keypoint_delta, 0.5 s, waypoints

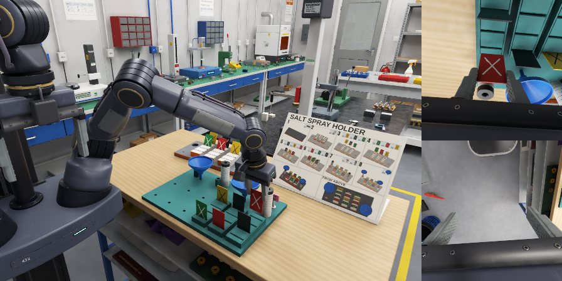R -282 219 431, 0 100 0, 65 0 76, 110. L 145 478 719, 16 97 20, -77 0 64, 44. Base. Camera 601, 0 39 92, 100 0 0

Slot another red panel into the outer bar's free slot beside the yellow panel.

R500500500500500500500500500 L495414588509501493494500506 B500500499
